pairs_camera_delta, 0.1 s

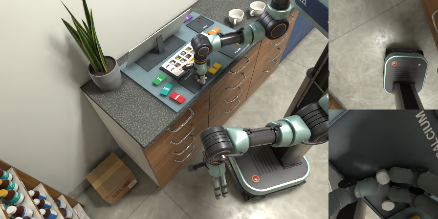R 178 -144 1167, 11 52 85, -23 -81 53, 10, tips 0 -14 129, 12 14 131, -12 12 130. L 165 218 794, 13 56 82, -25 -78 57, 126, tips 0 75 145, 12 -74 147, -12 -74 147. Base. Camera 918, -13 -56 -82

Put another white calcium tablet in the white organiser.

R: position x=+0 y=+0 z=+0 grip=-4 thumb thumb_x=+0 thumb_y=+2 thumb_z=-2 index index_x=+0 index_y=-2 index_z=-2 middle middle_x=+0 middle_y=+0 middle_z=-1 | L: position x=+0 y=+0 z=+0 | base forward=+0 left=+0 turn_left=+0.0
